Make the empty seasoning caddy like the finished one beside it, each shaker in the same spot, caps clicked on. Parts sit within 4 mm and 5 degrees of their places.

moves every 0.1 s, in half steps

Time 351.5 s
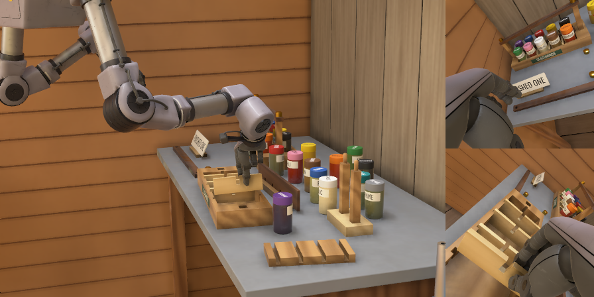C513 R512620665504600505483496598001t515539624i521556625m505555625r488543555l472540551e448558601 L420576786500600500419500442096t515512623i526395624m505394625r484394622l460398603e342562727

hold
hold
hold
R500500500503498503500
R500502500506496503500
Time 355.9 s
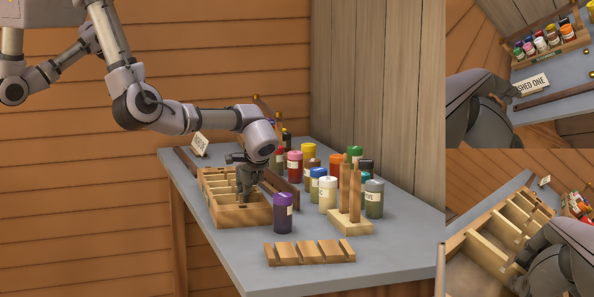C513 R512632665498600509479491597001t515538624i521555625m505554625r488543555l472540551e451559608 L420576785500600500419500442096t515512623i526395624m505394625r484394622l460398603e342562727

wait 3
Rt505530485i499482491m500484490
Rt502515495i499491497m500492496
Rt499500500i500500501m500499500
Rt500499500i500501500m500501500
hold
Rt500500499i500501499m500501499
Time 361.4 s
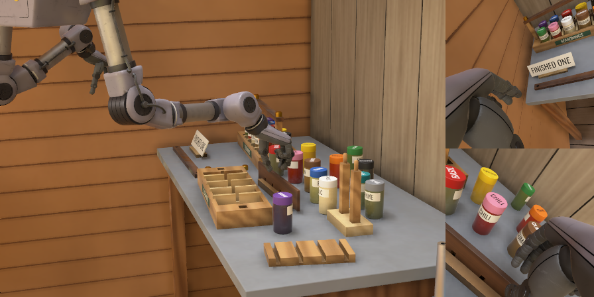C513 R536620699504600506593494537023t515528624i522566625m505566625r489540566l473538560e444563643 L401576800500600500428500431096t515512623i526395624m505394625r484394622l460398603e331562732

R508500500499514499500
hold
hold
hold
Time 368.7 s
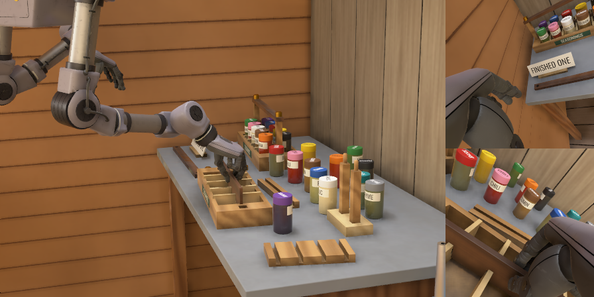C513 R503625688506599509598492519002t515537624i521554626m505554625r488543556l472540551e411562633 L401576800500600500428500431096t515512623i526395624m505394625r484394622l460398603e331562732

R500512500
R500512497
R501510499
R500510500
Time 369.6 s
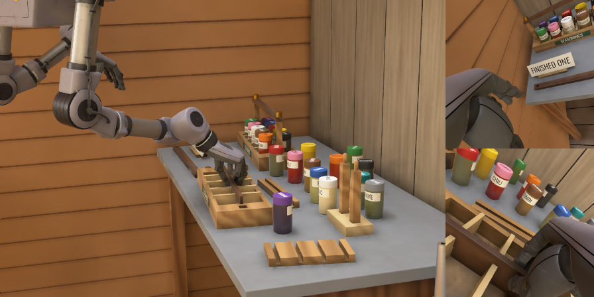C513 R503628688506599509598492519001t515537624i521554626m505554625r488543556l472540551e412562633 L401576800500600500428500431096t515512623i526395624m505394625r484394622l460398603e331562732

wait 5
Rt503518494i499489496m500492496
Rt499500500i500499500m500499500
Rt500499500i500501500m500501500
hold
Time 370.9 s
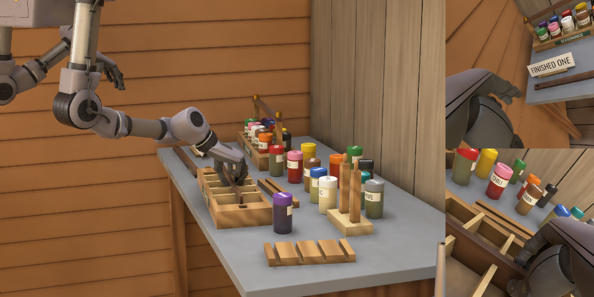C513 R503628688506599508598492519009t515533624i521557626m505557625r488543556l472540551e412562633 L401576800500600500428500431096t515512623i526395624m505394625r484394622l460398603e331562732

Rm500509500r500497506
Rt500497500r500498507l500499504
Rr500500505l500499504
Rr500500504l500499504
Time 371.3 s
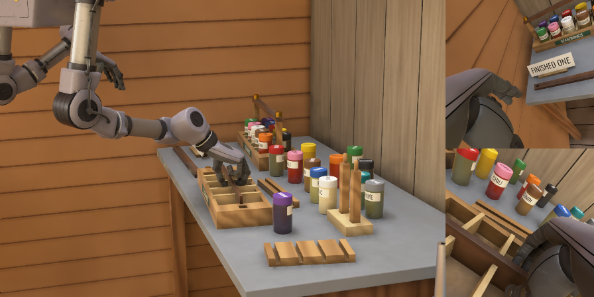C513 R503628688506599509598492519024t515527624i522566625m505566625r489540564l473539556e412562633 L401576800500600500428500431096t515512623i526395624m505394625r484394622l460398603e331562732

R500484500l500499503
R500458500l500499502
R500446500
R499456499
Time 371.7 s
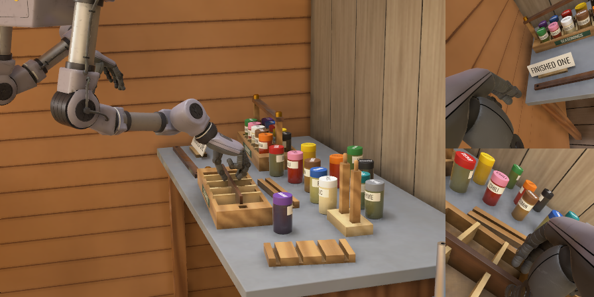C513 R504621688506599509598492519024t515527624i522566625m505566625r489540566l473538559e411562633 L401576800500600500428500431096t515512623i526395624m505394625r484394622l460398603e331562732

R499472499
hold
hold
hold
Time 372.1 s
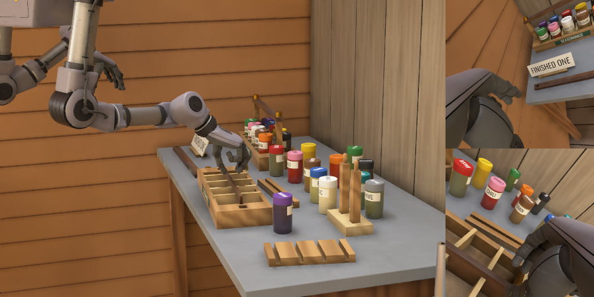C513 R503618688506599509598492519024t515527624i522566625m505566625r489540566l473538559e410562632 L401576800500600500428500431096t515512623i526395624m505394625r484394622l460398603e331562732

hold
R534494512499492501500t500497500i500503500m500503500
R567490524497482500500t500494500i501506500m500507500
R588486531497476500500t500491500i501509500m500509500
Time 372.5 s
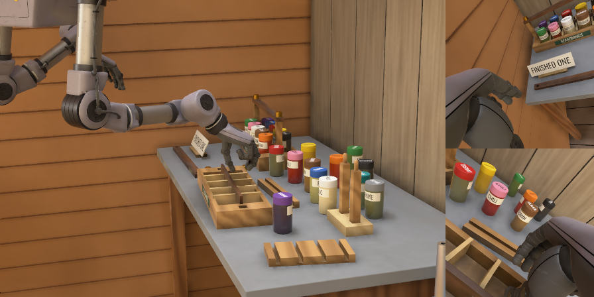C513 R512617691505600508596493528032t515523624i523571625m505571625r489540566l473538559e417563633 L401576800500600500428500431096t515512623i526395624m505394625r484394622l460398603e331562732

R593488533496474501500t500490500i501510500m500510500
R596488533494474503500t500489500i501510500m500510500
R596486533496476501500t500490500i501509500m500510500
R593486533496476501500
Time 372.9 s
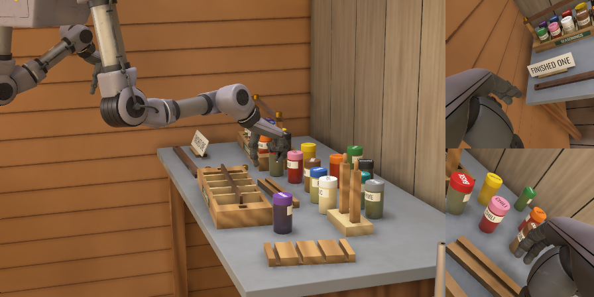C513 R532614698502600505589496545058t515510624i524583625m505584625r489540566l473538559e439564637 L400576800500600500428500431096t515512623i526395624m505394625r484394622l460398603e331562732

R594486534496474501500
R593488533496474501500
R594490532496474501500
R588492531494476500500
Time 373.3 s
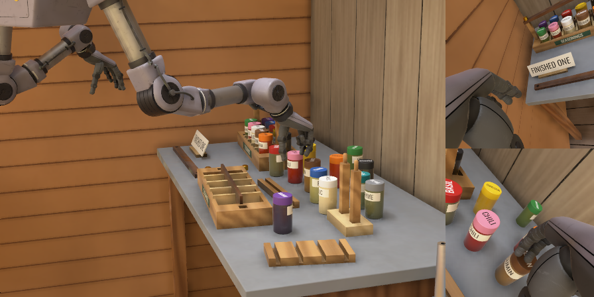C513 R552612704500600502579499562061t515509624i524585625m505585625r489540566l473538559e460559647 L400576800500600500428500431096t515512623i526395624m505394625r484394622l460398603e331562732

R583494531496478499500
R560498522497484500500
R539500512499490501500
R517502506500494500500
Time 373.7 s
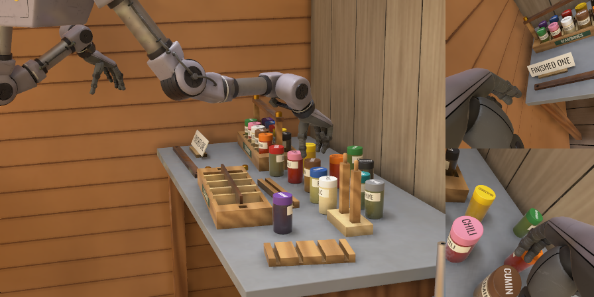C513 R563612709499600500572501570061t515509624i524585625m505585625r489540566l473538559e475551657 L401576800500600500428500431096t515512623i526395624m505394625r484394622l460398603e331562732

hold
hold
hold
hold
R500500500
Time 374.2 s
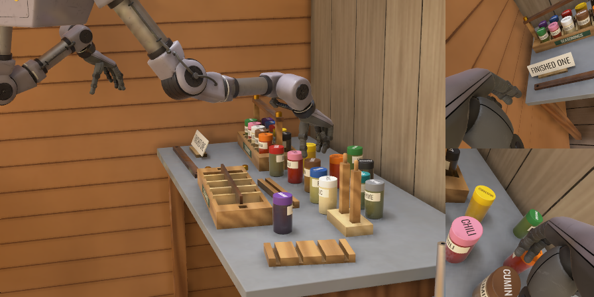C513 R563612709500600500571500570061t515509624i524585625m505585625r489540566l473538559e475550657 L401576800500600500428500431096t515512623i526395624m505394625r484394622l460398603e331562732

R500508500t500505500i500496500m500497500
R501524499t500506500i499494500m500495500
R500536500500502500500t500506500m500495500
R500540500t500505500i500495500m500495500
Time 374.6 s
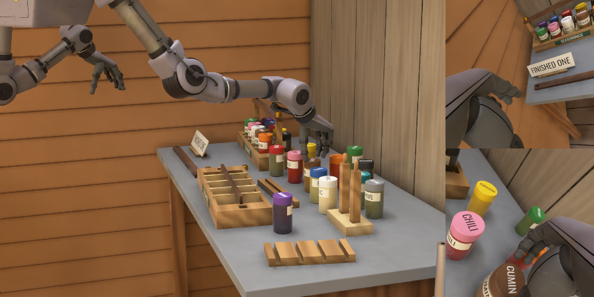C513 R563615709500600500571500570053t515513624i524580625m505582625r489540566l473538559e475550658 L401576800500600500428500431096t515512623i526395624m505394625r484394622l460398603e331562732

R499536499t500504500i500495500m500495500
R501524499t500503500i500495500m500495500
R500512500t500499500i500496500m500495500
R500506500i500501500m500495500
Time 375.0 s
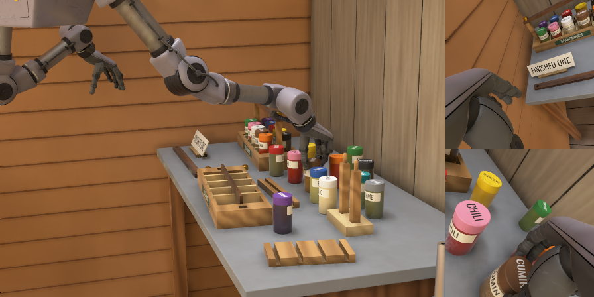C513 R564621709500600500572500569044t514516624i523575625m505575625r489540566l473538559e476549661 L401576800500600500428500431096t515512623i526395624m505394625r484394622l460398603e331562732

Rm500495500
Rt501505500i500498500m500499500
Rt501515498i499493499m500496498r500500498l500500498
Rt502523496i499489498m500492497r500500497
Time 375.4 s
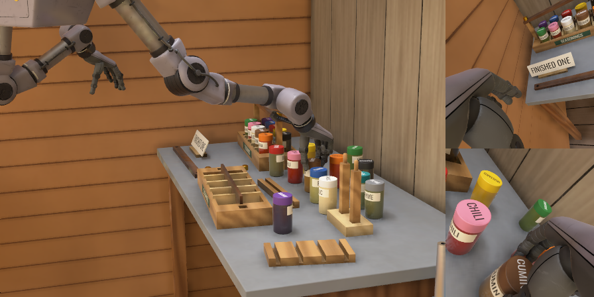C513 R563622709500600500572500569043t515516624i523575625m505573625r489540566l473538559e476549661 L401576800500600500428500431096t515512623i526395624m505394625r484394622l460398603e331562732

Rt502523495i499489498m500490497r500500497l500500497
Rt502523495i499488498m500489497r500500497
Rr500500497l500500498
R497494497r500500497l500500498
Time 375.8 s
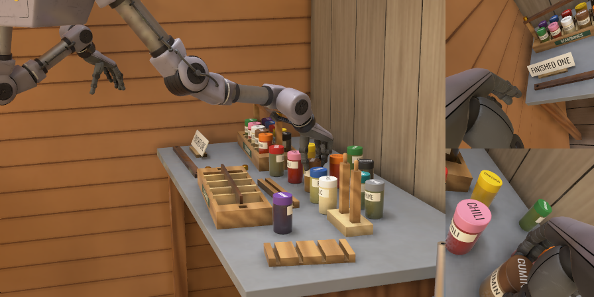C513 R563622709500600500572500569040t515518624i523574625m505573625r489540561l473538556e476549661 L401576800500600500428500431096t515512623i526395624m505394625r484394622l460398603e331562732

R492484494500498500500r500501497l500500498
R479474487500494500500
R458466477500490500500r500501498l500501498
R436466465500488500500
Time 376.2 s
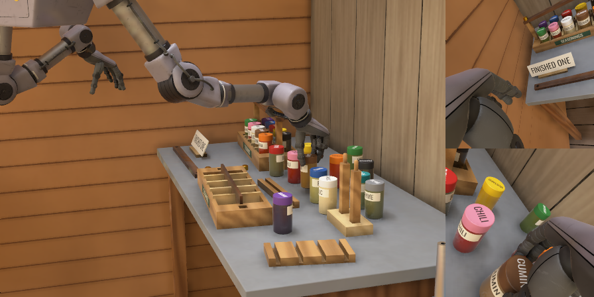C513 R559617706500600500569500572040t515518624i523574625m505573625r488541558l473538553e471553653 L401576800500600500428500431096t515512623i526395624m505394625r484394622l460398603e331562732

R422468456500486500500
R415468452500482500500r500501499l500501499
R412468449500482503500
R413468450500482503500
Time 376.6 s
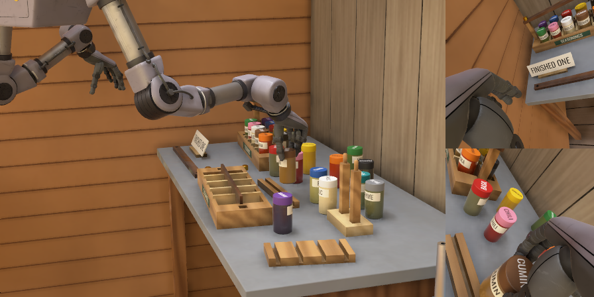C513 R541610696501600499561500580040t515518624i523574625m505573625r488542557l472539552e459558633 L401576800500600500428500431096t515512623i526395624m505394625r484394622l460398603e331562732

R415470452501482501500t501523495r500501499l500501499
R415472452501482501500
R412474449500482503500
R413476450500482503500
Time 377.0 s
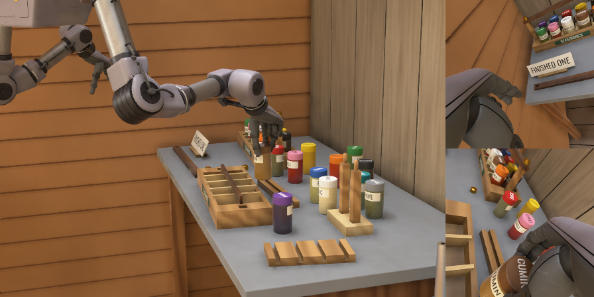C513 R523604686501600500550500587040t514518624i523574625m505573625r488543556l472540551e450555611 L400576800500600500428500431096t515512623i526395624m505394625r484394622l460398603e331562732

R413480450500482503500
R413488450501482501500
R415496452501484501500
R431500460500486503500
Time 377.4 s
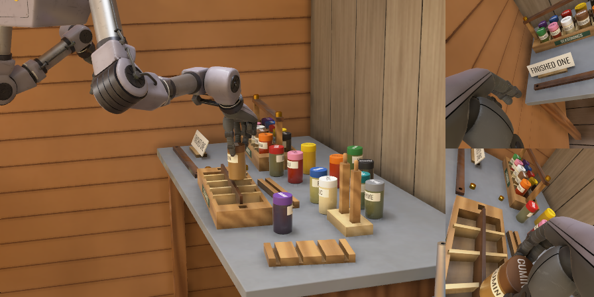C513 R507601676501600500540500592040t514518624i523574625m505573625r488543556l472540551e444543591 L401576800500600500428500431096t515512623i526395624m505394625r484394622l460398603e331562732

R451500472500490503500
R473500484501494501500
hold
Rt504523495
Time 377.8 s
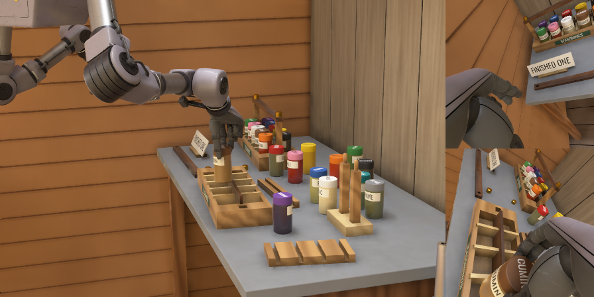C513 R498601671500600500534500594040t514518624i523574625m505573625r488543556l472540551e443537584 L400576800500600500428500431096t515512623i526395624m505394625r484394622l460398603e331562732

R501500501
hold
R500514500
R500536500501502501500
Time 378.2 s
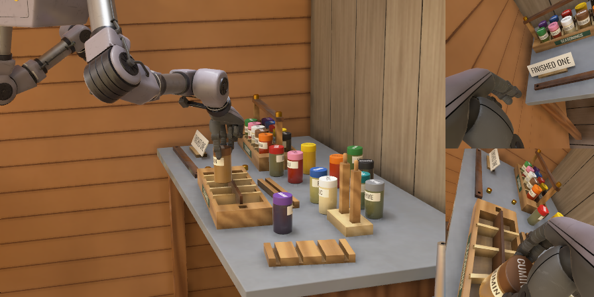C513 R498601671500600500534500594040t515518624i523574625m505573625r488543556l472540551e442538585 L401576800500600500428500431096t515512623i526395624m505394625r484394622l460398603e331562732

R499556501
R499562501500502500500
R500558500
R500546500
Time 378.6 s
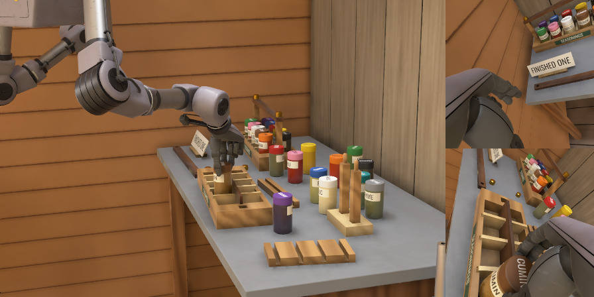C513 R498614671500600501535500594040t515518624i523574625m505573625r488543556l472540551e435546592 L400576800500600500428500431096t515512623i526395624m505394625r484394622l460398603e332562732

R500532500
R500518500
R500510500t501523495
hold
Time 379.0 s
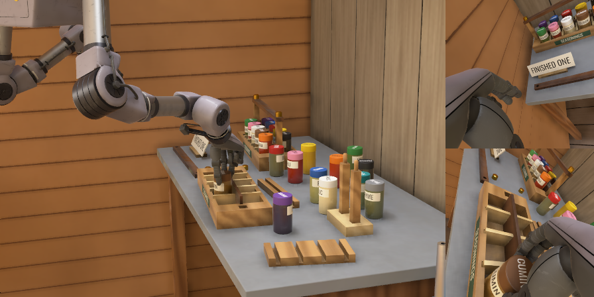C513 R498619671500600501535500594040t515518624i523574625m505573625r488543556l472540551e433548595 L401576800500600500428500431096t515512623i526395624m505394625r484394622l460398603e331562732

hold
R500500500
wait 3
Rt502520496i499490498m500491497
Rt501508499i500496499m500496499
Rt500499500i500501500m500501500
hold
Ri500501500
Rt500499500i500501500m500501500
Rt500498500i500502500m500502500
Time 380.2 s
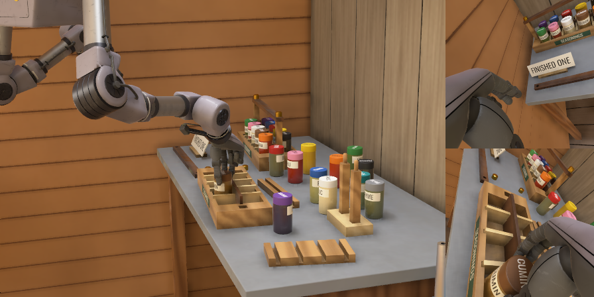C513 R498619671500600500535500594045t514515624i523576625m505575625r488543556l472540551e434548595 L401576800500600500428500431096t515512623i526395624m505394625r484394622l460398603e331562732

Rt500495500i501506500m500507500r500499502l500499502
Rt501493500i501509500m500510500r500498506l500499504
Rr500497507l500499504
Rr500498506l500499505
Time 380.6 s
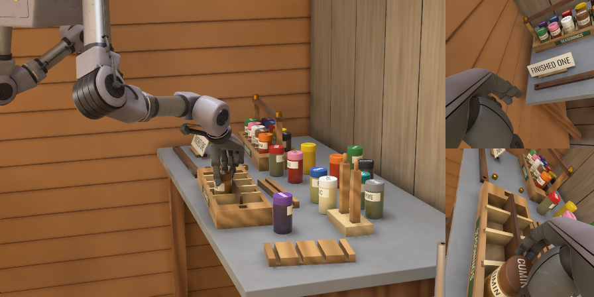C513 R498619671500600500535500594061t515508624i524585625m505585625r489540562l473539555e434548595 L401576800500600500428500431096t515512623i526395624m505394625r484394622l460398603e331562732

Rt500499500r500499504l500499504
R500498500r500500503l500499503
R500472500l500499502
R501442499
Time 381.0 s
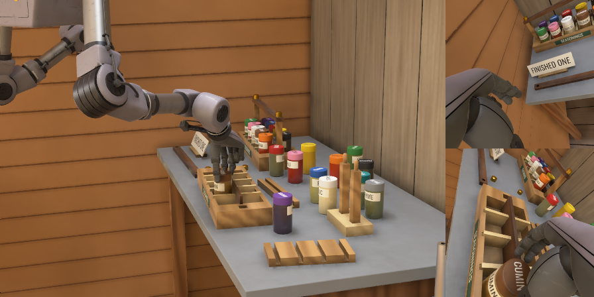C513 R498615672500600501535500594062t515508624i524585625m505585625r489540566l473537559e434547594 L400576800500600500428500431096t515512623i526395624m505394625r484394622l460398603e331562732

R516432496500504500500
R533442494500506500500
R560464493500512500500
R581490489500516500500
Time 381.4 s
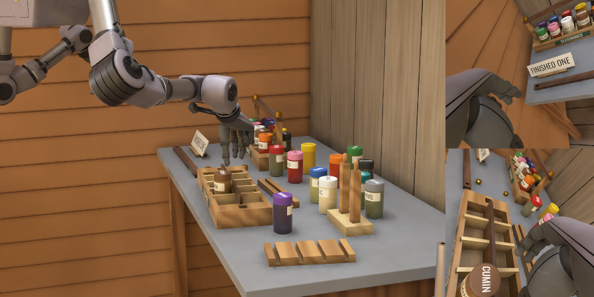C513 R504605670500600500540500592062t515508624i524585625m505585625r489540566l473537559e444540587 L401576800500600500428500431096t515512623i526395624m505394625r484394622l460398603e331562732

R594506488500518500500
R598510486500520500500
R599512485500520500500
R599512485499520499500
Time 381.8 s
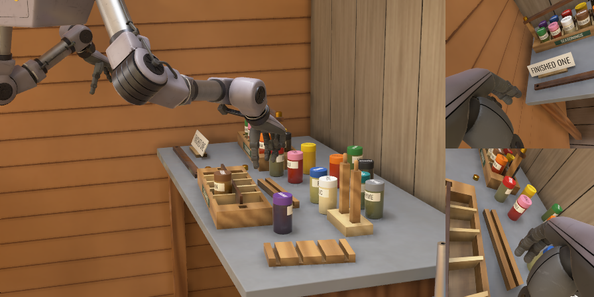C513 R527607667499600500554500584062t515508624i524585625m505585625r489540566l473537559e456540592 L401576800500600500428500431096t515512623i526395624m505394625r484394622l460398603e331562732

R599512485499520499500
R598512486499520499500
R598512486499520499500
R599512485499520499500
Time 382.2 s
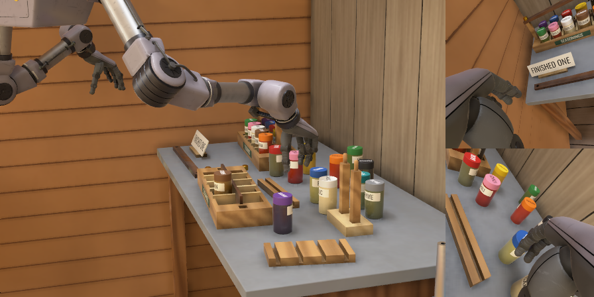C513 R548610664499600500565500576062t515508624i524585625m505585625r489540566l473537559e465543602 L401576800500600500428500431096t515512623i526395624m505394625r484394622l460398603e331562732

R596512488500520497500
R591512488499518499500
R568510490499514499500
R545508495499510499500
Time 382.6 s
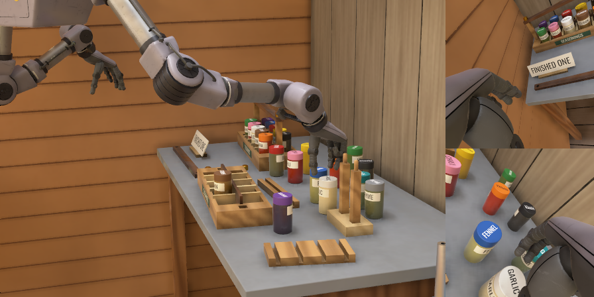C513 R565611661499600500574500567062t515508624i524585625m505585625r489540566l473537559e474545614 L401576800500600500428500431096t515512623i526395624m505394625r484394622l460398603e332562732

R523506498
hold
hold
hold
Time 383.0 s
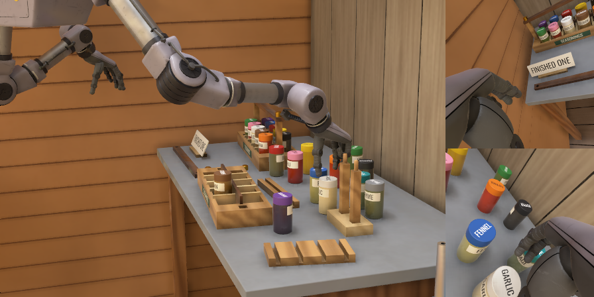C513 R567612661500600500575500567062t515508624i524585625m505585625r489540566l473537559e476545617 L401576800500600500428500431096t515512623i526395624m505394625r484394622l460398603e331562732

R499518499500504500500t500502500i500498500m500499500
R499532499500506500500t500505500i500495500m500496500
R499540501t500506500i499495500m500495500
R499538501500502497500t500505500i499495500m500495500
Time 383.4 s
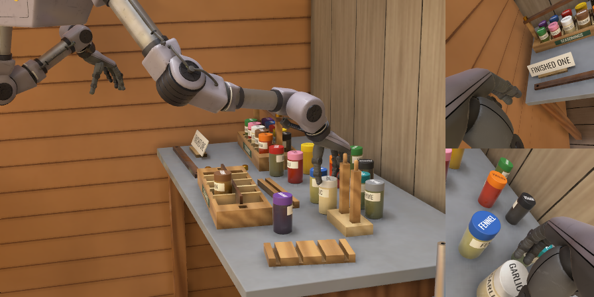C513 R567618661500600500576500565053t515513624i524580625m505581625r489540566l473537559e475546621 L400576800500600500428500431096t515512623i526395624m505394625r484394622l460398603e331562732

R500530500t500504500i500495500m500495500
R499522499500502500500t500504500i500495500m500495500
Rt500504500i500495500m500495500
Rt500504500i500495500m500495500
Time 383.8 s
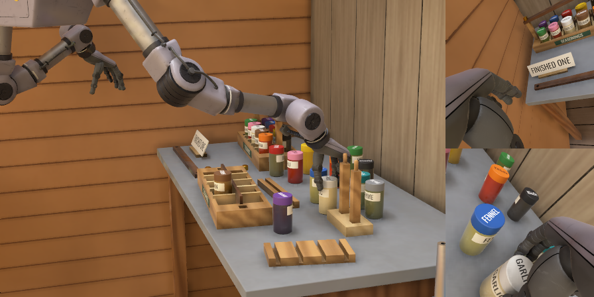C513 R567622661500600500577500564044t515516624i523575625m505575625r489540566l473537559e475548623 L401576800500600500428500431096t515512623i526395624m505394625r484394622l460398603e331562732

R500502500t500499500i500501500m500495500
Rt500504500i500498500m500499500
Rt501514498i500494499m500496498r500500498l500501498
Rt502523495i499490498m500492497r500500497l500500497
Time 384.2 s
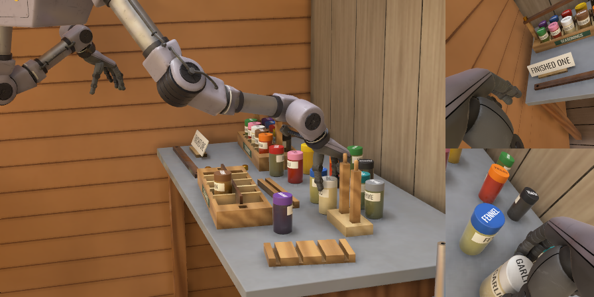C513 R567622661500600500577500564042t515517624i523574625m505574625r489540565l473538558e475548624 L401576800500600500428500431096t515512623i526395624m505394625r484394622l460398603e331562732

Rt502524495i499489498m500490497r500500497
Rt502524495i499487498m500489497r500500497l500500498
R499498501r500500497l500500498
R493488501r500500497l500500498
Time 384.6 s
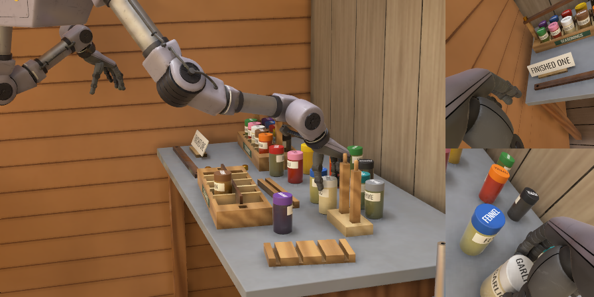C513 R567622661500600500577500564040t515518624i523574626m505573625r489540561l473538555e475548624 L401576800500600500428500431096t515512623i526395624m505394625r484394622l460398603e331562732

R483476505500498500500r500501497l500500498
R463464513500496500500
R440460521500494500500m500489497r500501498l500501498
R422460528500492500500
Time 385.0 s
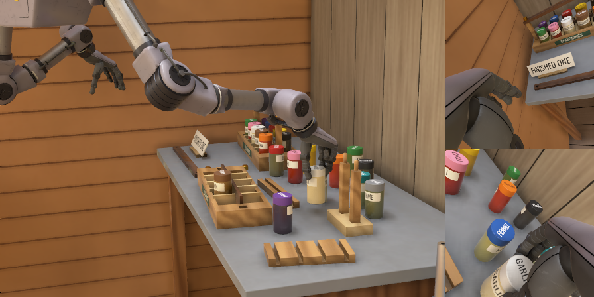C513 R557614664501600500575500566040t515518624i523574626m505573625r488541558l473538553e469548615 L401576800500600500428500431096t515512623i526395624m505394625r484394622l460398603e331562732

R412462532500490500500
R407460534501490501500r500501499l500501499
R407462534501490501500
R406460535501490501500
